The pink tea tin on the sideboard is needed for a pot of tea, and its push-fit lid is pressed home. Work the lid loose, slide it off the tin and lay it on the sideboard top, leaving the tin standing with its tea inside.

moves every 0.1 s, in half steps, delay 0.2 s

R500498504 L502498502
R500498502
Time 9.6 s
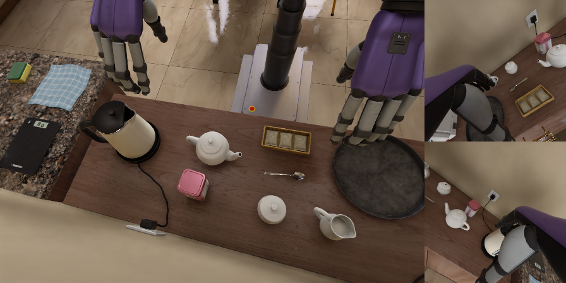C566 R438624366500600500477500403168t526482716i537682718m507683719r478684713l451681680e369604479 L574640329500600500523500597168t526519716i537318718m507317719r478316713l451319680e702592362

Li502500500m501500500r500518502l500504502
R502498502 Li503500500m502500500r501572489l503539511
Li504500500m503500500r503601448l510593492
L500498504m503500500r504582408l513603443
Lr504535428l508561421
Ll502514442
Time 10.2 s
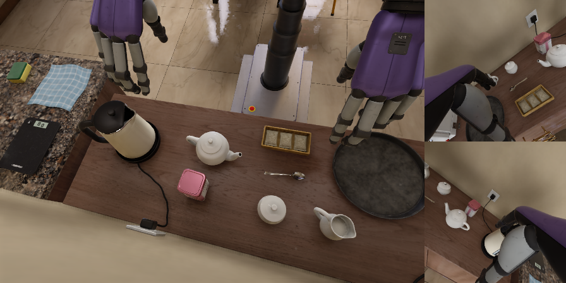C566 R438624366500600500477500403168t526482716i537682718m507683719r478684713l451681680e369604479 L574640329500600500522500597168t526519716i541318718m510317719r481425655l460419666e701592362

Ll500499480
Rt500501500i500499500m500499500r500499500l500499500 Lt500499500i500502501m500501500r500499493l501498492
R505498490t500509501i500491501m500491500r500491500l500494504 L489498493502500504500t500491502i500512501m500509500l501498495
R510498471t500512501i500485501m500488500r500488500l500492504 L470496477503502508500t500486502i500514501m500512500r500499495
R518502445500502500500t500515501i500487500m500488500r500488500 L447498458505504514500t500487501i500511499m500512500
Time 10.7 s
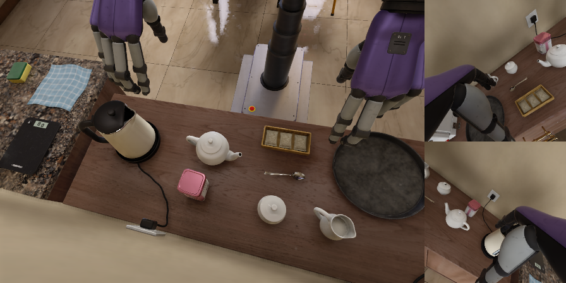C566 R439624365500600500477500403162t526488717i537675719m507677719r478677713l451676682e370604478 L572640327498600501523500597162t526514717i541328720m511323719r483430617l463432605e701592362

R526504428t500513500i500489500m500488500r500488500 L428500444506504521500t500492500i500510499m500512500
R529504418498502502500t500513500i500488500m500488500r500488500l500499501 L421500439506504523500i500512500m500512500e459536487
R531502416t500512500i500488500m500488500r500488500l500499501 L419498437504502524500i500513500m500512500e459534489
R531502418496502502500t500513500i500489500m500488500r500488500l500496502 L419498437502500526500t500496498i500513500m500512500
R531502418t500504500i500495500m500489500r500489500l501491504 L417500439502500528500t500490500i500512500m500512500
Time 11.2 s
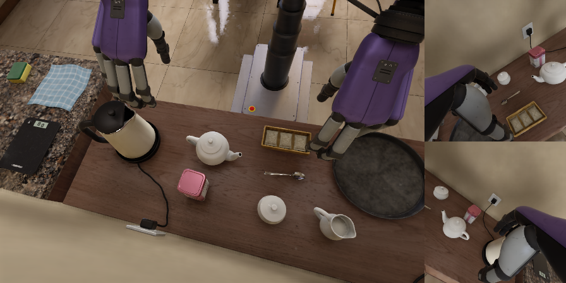C566 R444625346500600503476503403123t526508718i537655719m507659719r478659713l451672685e378605459 L553640314485598510527494596133t526502718i541345719m511341719r483430616l463432604e691597359

R531508418492502501500t500503500i500495500m500495500r500495500l501491504 L417504437500500528500t500488500i500506500m500512500
R529508416492504501500t500499500i500499500m500501500r500497500l500491504 L417506437500500528500t500488500i500503500m500505500
R529508418t500510500i500495500m500499500l500488503e549506438 L417506439500500528500t500489500m500503500e444546493
R529508418t500503500i500499500m500497500l500498501e549504442 L417508439500498528500t500501500e440544495
R529510418492502501500t500509500i500494500m500496500l500497500e553510444 L416512441500498528500t500493500i500506500m500506499r500499497l500500498e436550497
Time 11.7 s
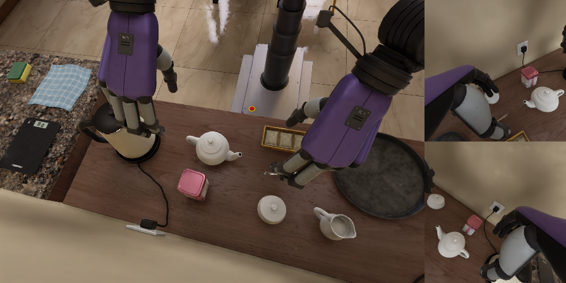C566 R452627322500600504473504404107t526516718i537647719m507650719r478649713l452655691e391604440 L528641297467592520533492594104t527485718i541356719m511355719r483430616l463432604e676605356

R529512418490504499500t500497500i500501500m500499500l499502499e555510444 L414516443502498530500t500496500i500501500m500501500r500500499l501500500e432554501
R529516418490504501500l499500499 L416522443502498530500l500500501
R529518420490504501500l499503499 L416526445501496532500t500498500r500500501
R528526422l498506498 L416536449503496534500
R526534424490504501500l498506498 L417548455505496535500
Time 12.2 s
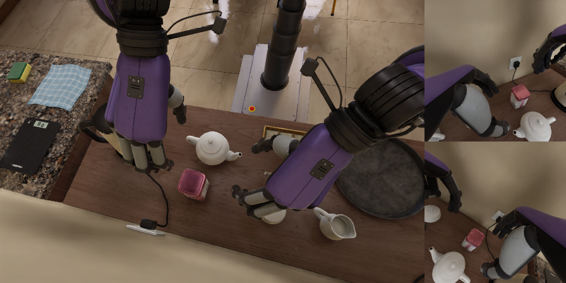C566 R459631299500600504471504404104t526517718i537646719m507647719r478648713l454646694e406603425 L503645282449580530539491591097t527481718i541358719m511357719r483430615l462432604e656614356

R523540436 L428556466505494535500
R518542451490504501500 L443558479503492532500
R512538471e525524484 L465550491502492526500
R507532489492504501500 L478538500501492518500
R502520498 L490522505499492512500
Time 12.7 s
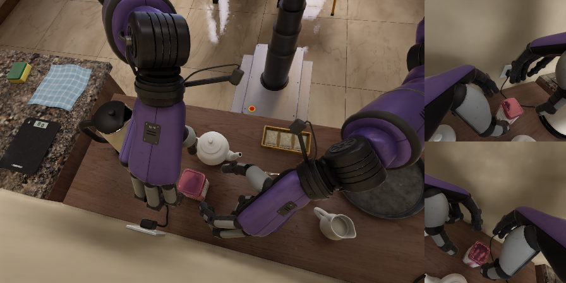C566 R464642283500600503469503405104t526517718i537647719m507647719r478648713l453646694e417605417 L484658274431561539545493589096t527480718i541357719m511357719r483430616l462431604e638630361

L496506506
hold
hold
hold
hold
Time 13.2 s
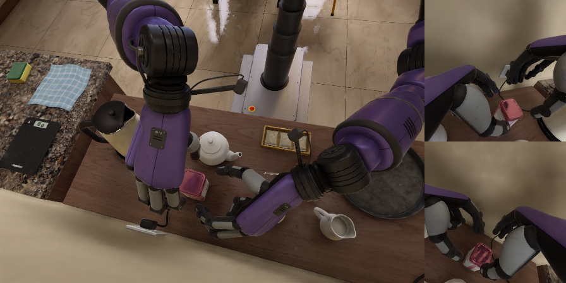C566 R464645282500600500468500405104t526517718i537647719m507647719r478648713l453646694e416607418 L482661274427557537542496590096t527480718i541357719m511357719r483430616l462431604e639636363

hold
R502496506 L504492506
hold
hold
hold
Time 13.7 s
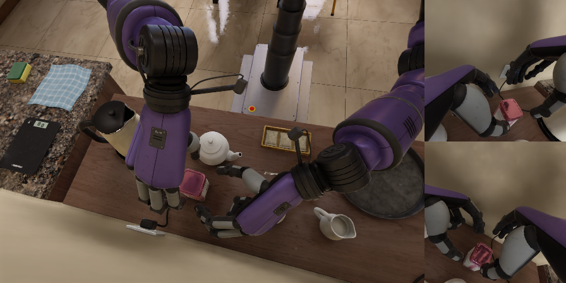C566 R464645282500600500468500405104t526517718i537647719m507647719r478648713l453646694e416607418 L482660274427557537542496591096t527480718i541357719m511357719r483430616l462431604e640636363

L498498504
R500508502 L485512509
R500522502 L471526514
R498538500 L463540517500500500500e437500513
R498544500 L461544517
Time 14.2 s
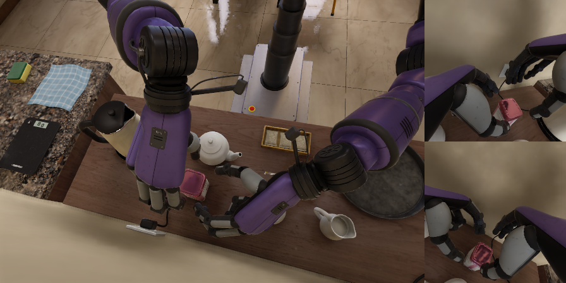C566 R464648282500600500468500405104t526517718i537647719m507647719r478648713l453646694e416609418 L479664276427557537543496590096t527480718i541357719m511357719r483430616l462431604e636637363

R500542502 L466546517
R502542504 L470544520
R500540502 L475542516
R500538502 L481536513e449498512
R500530504 L489524509e457490505
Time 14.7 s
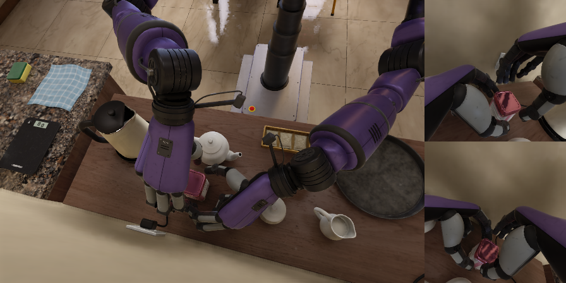C566 R464660282500600500468500405104t526517718i537647719m507647719r478648713l453646694e415615420 L469677279427557538544496590096t527480718i541357719m511357719r483430616l462431604e628640367

R502518504 L498512506e464488503
L502502504
R502500502
hold
hold
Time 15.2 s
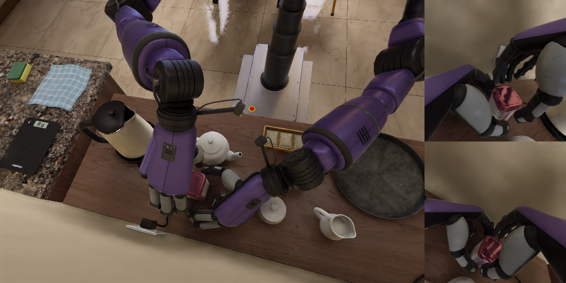C566 R464665282500600500468500405104t526517718i537647719m507647719r478648713l453646694e415618420 L467681280427557537543496590096t527480718i541357719m511357719r483430616l462431604e627640367

Rt500504500i500496500m500496500r500496500l498507497 Lt500496500i500504500m500504500
Rt500512500i500488500m500488500r500488500l498500497 Lt500488500i500512500m500512500
Rt500512500i500488500m500488500r500488500 Lt500488500i500512500m500512500
Rt500511500i500488500m500488500r500488500l499497498 Lt500489500i500512500m500512500
Rt500510500i500490500m500489500r500489500l500492499 Lt500500499i501500500m500500499l501500500
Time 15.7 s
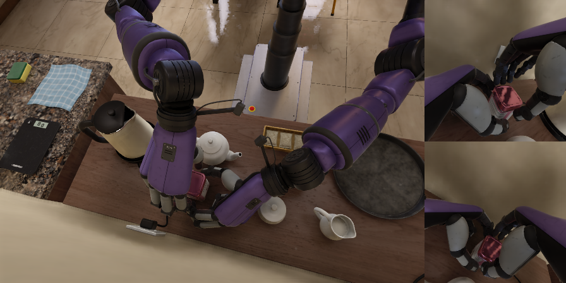C566 R464665282500600500468500405084t527527718i537636719m507637719r478638713l452645692e415618420 L467681280427557537543496590076t527470718i541368719m511368719r483430616l462431604e627640367

Rt500498500i500499500m500500499r500494500l500487500 Lt500490498i500503499m500503498r500500497l501500497
Rt500511498i500495499m500499499 Lt501475495i499509498m500509497r500500495l501499495
Rt501526496i500488498m500495498 Lt502467493i498515497m500514496r500500495
Rt502535493i500482497m500491498 Lr500500495l501499496
Ri499481497m500490498 Lt503467493i498519497m499517496r500499495l501499496
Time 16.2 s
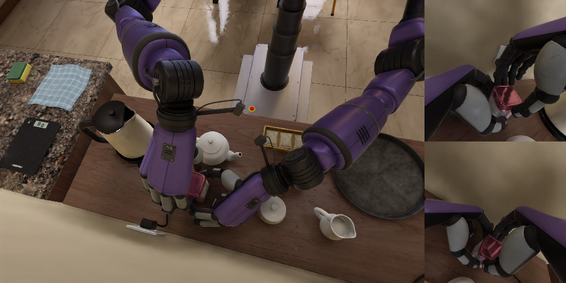C566 R464665282500600500467500405077t527531717i537633720m507634719r478628713l452632691e415618420 L467681280427557537543496590069t526465717i541370719m511371718r483430611l463431600e627640367

Rt502535493i499477496m500487498r500497500l500497500 Lr500499495l501499496
Lr500499495l500499496
Lr499499495l500499496
Lt503466493r499499495l500499496
R500494502 L502496504
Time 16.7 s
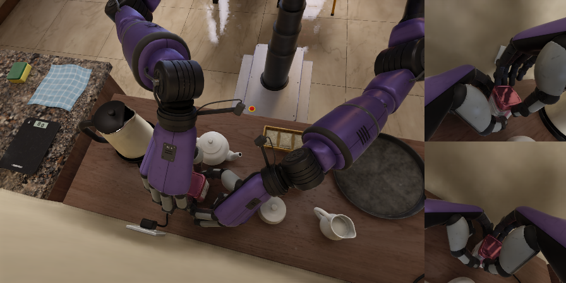C566 R464665282500600500468500405075t527532717i536633720m507633720r478626713l452630691e415618420 L467681280427557537543496590068t526466717i541371719m510372718r483429603l462429593e627640367

R500490502 L502498504r500498497l500499497
R502488502 L504500504
R502484502 Le464486503
R502480502 Lt502464493i499519497m500518496r499497499
R502486502
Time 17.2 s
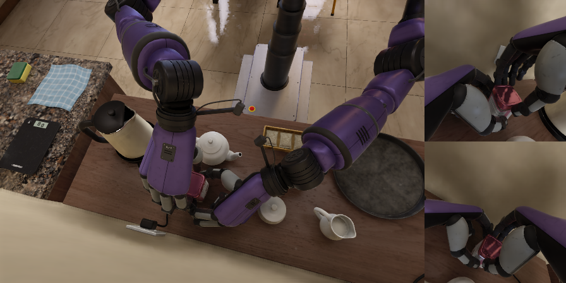C566 R464663282500600500468500405075t527532718i536633720m507633720r478626713l452630691e415617420 L467681280427557537543496590068t527466717i541371719m511372718r483427598l462427589e627639367

R500486502
R500480502 L502496504t502463492i498520496m499519495
R502474504e515486487 Le461484505
R502472504
R500472502 L504494504
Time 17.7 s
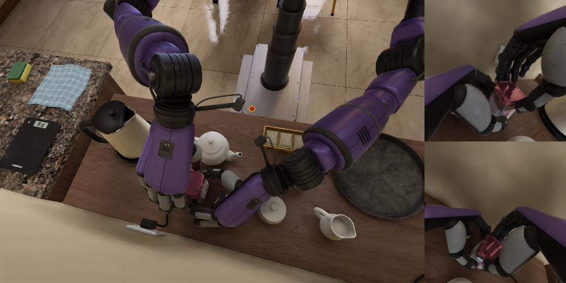C566 R464658282500600500468500405075t527532718i536633720m507633720r478626713l452630691e415615420 L467681280427557537543496590068t527466717i542372720m511372719r482425598l461427589e628638366

R500476502
hold
R502492502
hold
hold
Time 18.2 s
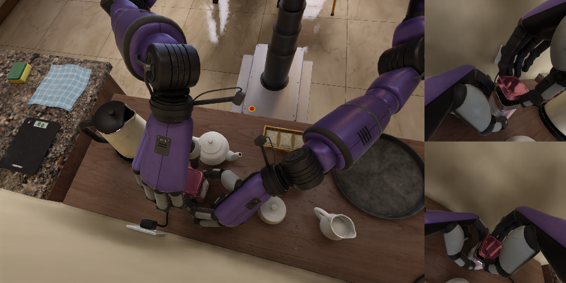C566 R463655282500600500468500405075t527532718i536633720m507633720r478626713l452630691e415612419 L467681280427557537543496590068t527466717i542372720m511372719r482425598l461427589e628637366

Rt501535493m501487497
hold
R501496514 Lt502467493i498517497m499516496r500500501l500500501
R499494536500506500500 Lt501486498i499504499m500503498r500503507l502503504
R499492564500512500500 Lt500507500i499489500m500488500r500505514l501502508
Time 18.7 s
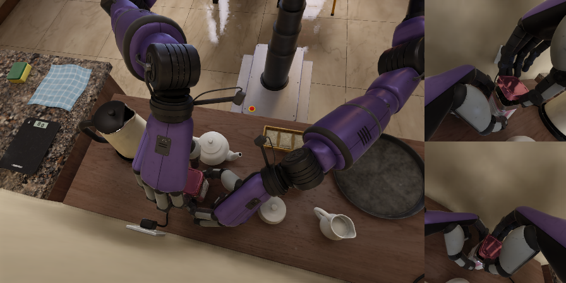C566 R464654284500600500467500406075t526532717i537633720m507633720r478626713l452630691e415612419 L467681280427557537543496590068t527466717i542372720m511372719r482425599l461427590e628637366

R499490586500516498500 Lt500514500i500484500m500484500r500502509l501503508
R500492598504520498500e478510518 Lt500517500i500485499m500484500r500500504
R500494600508522499500e485502513 Lt500510500i500493500m500493500r500500504l501500503
R500496598510522501500 L504494504t500502500i500499500m500499500l501500503
R500500598512524501500 Lr500500504l501500503
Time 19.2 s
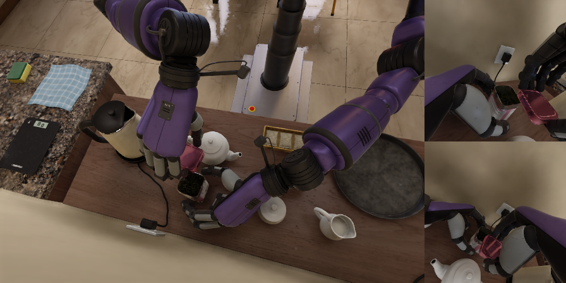C566 R464652307501600494449495414075t526532717i537633720m507633720r478626713l452630691e403616429 L467681280427557538543496590102t526482717i541354719m511354719r483429612l462431599e627637366

R500506598514528499500e504502496 L506488502i500501500r500501502l500500503
R500512594514530499500e498472496 L510474501l500500503
R499514586512532501500e499450492 L520454498l501501502
R502518576512532501500e503442486 L530438496
R501530566512528501500e505448486 L543432493
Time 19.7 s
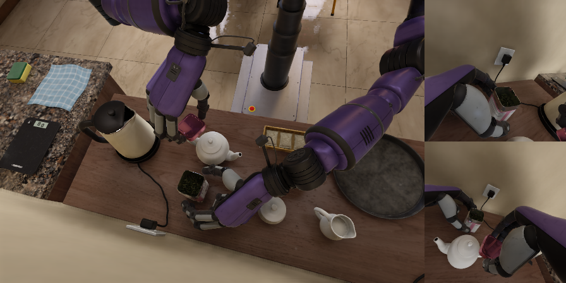C566 R463654330501600494428496430075t526532717i537633720m507633720r478626713l452630691e397613435 L468677280427557537543496590099t526481717i541355719m511355719r483430615l462431604e631635365

R499542560512524501500e507462489 L553432492
R500558552512516501500e502466494 L563430493
R501576542e500460498 L570432498
R500584528e498464500 L576440500
R499578516506500498500e500492498 L578448500
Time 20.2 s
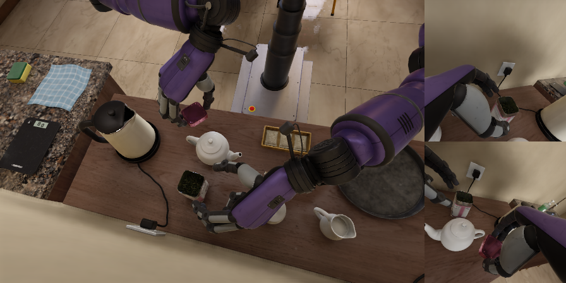C566 R464671346499600498416498445075t526532717i537633720m507633720r478626713l452630691e394601437 L485658278426558535541497591099t526481717i541355719m511355719r483430615l463432604e648629360

R499564508e504518494 L574456502
R502552506e509526491 L568464505
R502538504 L554472506
R502526502 L542480505
R500516500t503535493 L526488504
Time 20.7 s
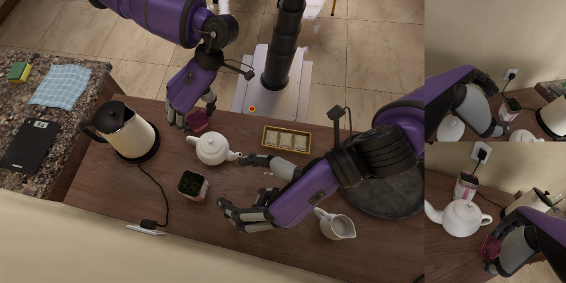C566 R464686348500600500416500445075t526532717i537633720m507633720r478626713l452630691e393602437 L501649278426557535541497591099t526481717i541355719m511355719r483430615l463432604e667627358

R500510502
R502508504
R502506504
L502496502
R502504502
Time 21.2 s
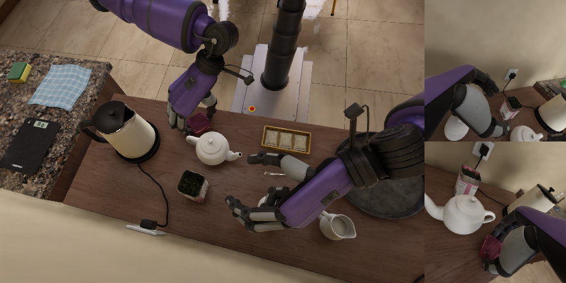C566 R463689348500600499416500445075t526532717i537633720m507633720r478626713l452630691e393604437 L504648278427557537543496590099t526481717i541355719m511355719r483430615l463432604e668627359

hold
hold
Rt501518498i500489499m500493499
R502502504t500499500i500499500m500499500
R502500504t500499500i500501500m500501500r500502500l500502500
